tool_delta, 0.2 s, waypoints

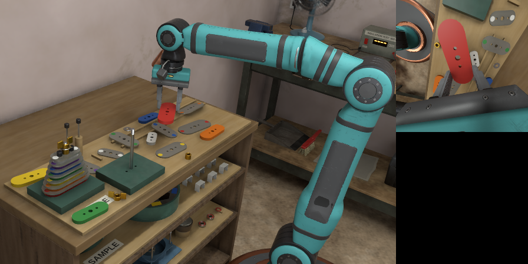R -27 616 1326, 0 100 1, -100 0 6, 47. Camera 772, 5 47 88, 99 -10 0

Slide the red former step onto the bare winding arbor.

R614573459501501546491
